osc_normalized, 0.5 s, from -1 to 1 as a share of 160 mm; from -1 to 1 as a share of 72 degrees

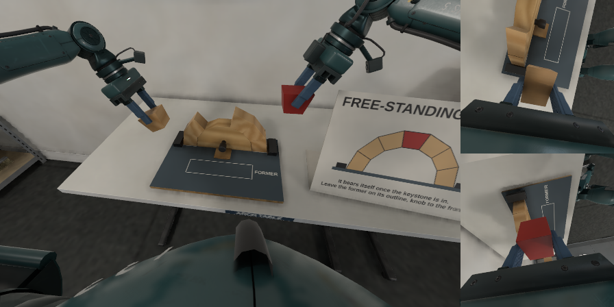R 522 -121 249, 1 42 -91, -100 1 0, 49. L 526 292 169, 1 -42 -91, -100 0 -1, 49. Base. Camera 109 8 453, 69 7 -72, 9 -100 0

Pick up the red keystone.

[0.000, 0.000, 0.000, 0.000, 0.000, 0.000, 0.28, 0.000, 0.000, 0.000, 0.000, 0.000, 0.000, 0.29, 0.066, 0.165, -0.029]
